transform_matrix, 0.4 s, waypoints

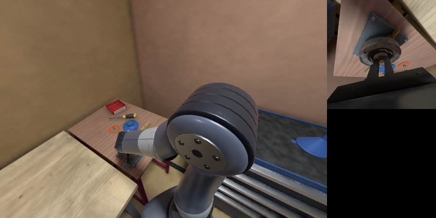R 408 142 66, 51 -3 -86, 5 100 -1, 17. Base. Camera 19 121 612, 71 -30 -64, -39 -92 0
matrix: -0.857 0.055 0.512 0.408 0.044 0.998 -0.032 0.142 -0.513 -0.005 -0.859 0.066; gripper: 0.017
base: 0.000 0.000 0.000

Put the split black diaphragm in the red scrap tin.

matrix: -0.858 0.054 0.510 0.421 0.042 0.999 -0.034 0.148 -0.511 -0.008 -0.859 0.106; gripper: 0.013
